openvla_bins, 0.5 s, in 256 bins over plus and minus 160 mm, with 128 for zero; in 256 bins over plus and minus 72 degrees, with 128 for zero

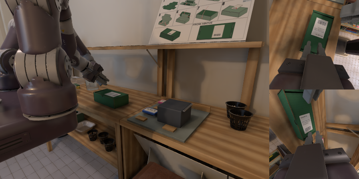R -164 -44 856, 54 46 70, 42 -87 25, 14. L -205 -43 982, 54 84 -10, -58 28 -77, 25. Base. Camera 1134, -3 -96 -27

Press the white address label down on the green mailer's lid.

146 123 86 123 127 133 196 93 111 124 124 100 120 225 128 128 128
